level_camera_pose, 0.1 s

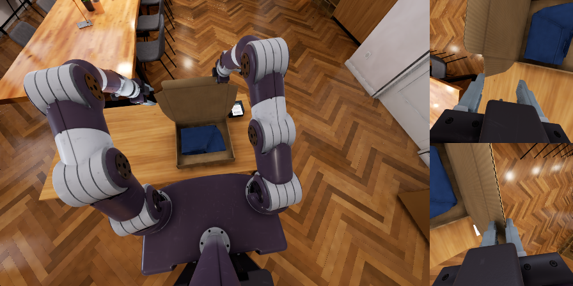R 19 556 668, -17 82 55, -12 -57 81, 19. L -311 557 538, 19 84 51, 12 50 -86, 60. Base. Camera 1010, 0 89 45, 100 0 0
R505639417483582555488443581019 L422639384519584551512550414060 B500500500

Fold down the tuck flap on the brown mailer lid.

R505640417483582554488443582016 L422639385
